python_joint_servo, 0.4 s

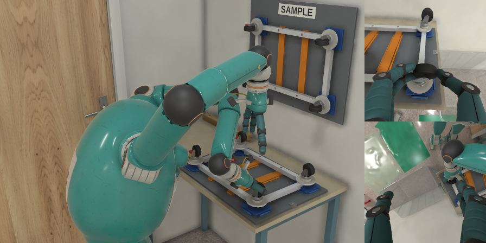R joints -4 140 51 101 139 -95 -46, 366 -243 1192, 0 0 -100, 0 100 0, 126, tips 0 -75 146, 12 74 147, -12 74 147. L joints 124 7 -102 99 -111 99 56, 439 -63 910, 68 35 -64, 45 -89 -1, 39, tips 0 29 144, 12 -26 146, -12 -29 146. Torso joints 444. Base. Camera 54 -1304 1691, 9 92 -38, 99 -11 -3
right.servo_j([-0.063, 2.440, 0.884, 1.767, 2.423, -1.660, -0.801])
right.gripper.move(0.126)
right.move_thumb(0.000, -0.075, 0.146)
right.move_index(0.012, 0.074, 0.147)
right.move_middle(-0.012, 0.074, 0.147)
left.servo_j([2.171, 0.120, -1.779, 1.724, -1.936, 1.724, 0.973])
left.gripper.move(0.039)
left.move_thumb(0.000, 0.029, 0.144)
left.move_index(0.012, -0.026, 0.146)
left.move_middle(-0.012, -0.029, 0.146)
torso.move(0.444)
base.move(0.000, 0.000, 0.000)

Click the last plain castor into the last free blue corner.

right.servo_j([-0.066, 2.441, 0.883, 1.768, 2.422, -1.658, -0.801])
left.servo_j([2.164, 0.115, -1.783, 1.717, -1.939, 1.722, 0.970])
left.gripper.move(0.032)
left.move_thumb(0.000, 0.030, 0.144)
left.move_index(0.012, -0.027, 0.146)
left.move_middle(-0.012, -0.030, 0.146)
